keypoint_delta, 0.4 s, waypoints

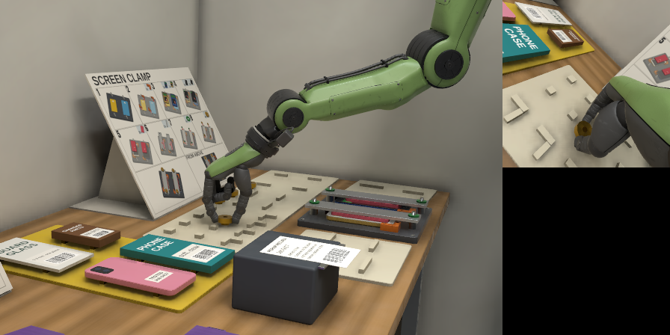R -36 321 1111, 0 100 0, -100 0 6, 11, tips 15 28 124, 15 64 125, 7 44 65, -10 41 57. Base. Camera 345, 1 20 98, 100 -4 0

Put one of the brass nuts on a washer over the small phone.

R528475522490501502511501500t501514496i502487497m500501498r500500500 B500500500
